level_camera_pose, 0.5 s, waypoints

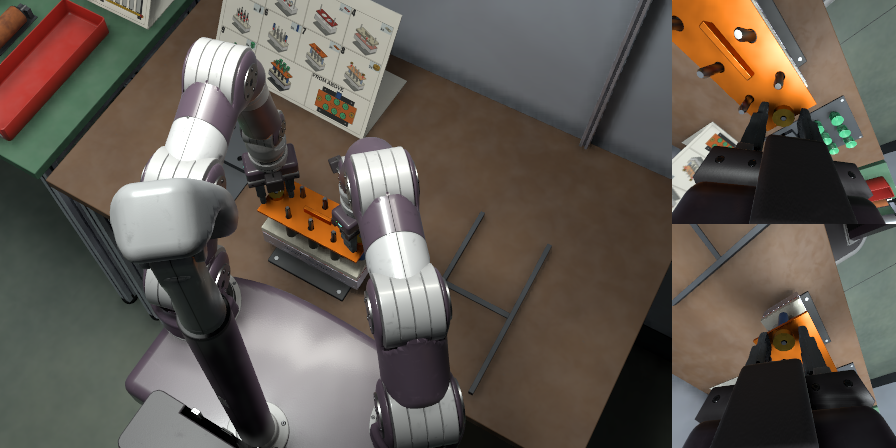R 3 1391 698, 0 100 0, -78 0 -63, 41. L -158 1390 794, 1 100 1, -98 1 -22, 43. Base. Camera 1573, -3 89 46, 100 3 0
R501848424500600500422500437041 L461848449501600501402501478043 B500500500

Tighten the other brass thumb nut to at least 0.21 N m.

R501848424500600500520500402040 L461847449500600501474501403040 B499500500
